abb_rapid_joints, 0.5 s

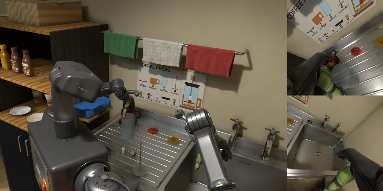R joints 88 58 -53 121 -105 102 -125, 437 -242 288, 0 0 -100, 100 0 0, 96, tips 15 -12 123, 21 106 124, 4 106 125, -13 107 122, -28 104 102. L joints 66 67 -52 105 52 -90 62, 511 407 168, 0 0 -100, -85 -53 0, 96, tips 15 12 123, 21 -106 124, 4 -106 125, -13 -107 122, -28 -104 102. Torso joints 460. Base. Camera -174 -671 832, 54 74 -40, 82 -57 4
T_ROB_R: MoveAbsJ [88.1,58.5,-52.7,121.4,-105.2,102.1,-125.2], vmax, fine, tool0;
T_ROB_R: g_MoveTo 96.0;
T_ROB_R: Set_thumb [15.0,-12.0,123.1];
T_ROB_R: Set_index [21.1,105.6,124.2];
T_ROB_R: Set_middle [4.0,106.3,125.3];
T_ROB_R: Set_ring [-12.5,106.7,121.6];
T_ROB_R: Set_little [-28.1,104.4,102.2];
T_ROB_L: MoveAbsJ [66.2,67.4,-52.3,105.5,51.8,-90.3,61.5], vmax, fine, tool0;
T_ROB_L: g_MoveTo 96.0;
T_ROB_L: Set_thumb [15.1,12.2,122.7];
T_ROB_L: Set_index [21.1,-106.1,124.0];
T_ROB_L: Set_middle [3.6,-106.1,125.5];
T_ROB_L: Set_ring [-12.7,-106.9,121.7];
T_ROB_L: Set_little [-28.3,-104.3,102.3];
Set_torso [460.1];
Set_base [0.0,0.0,0.0];

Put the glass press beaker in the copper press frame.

T_ROB_L: MoveAbsJ [61.1,67.8,-53.8,106.0,48.7,-85.4,64.3], vmax, fine, tool0;
T_ROB_L: Set_thumb [14.7,11.8,123.0];
T_ROB_L: Set_index [20.9,-105.4,124.7];
T_ROB_L: Set_middle [3.7,-105.8,125.4];
T_ROB_L: Set_ring [-12.6,-106.4,121.7];
T_ROB_L: Set_little [-28.5,-104.0,102.4];
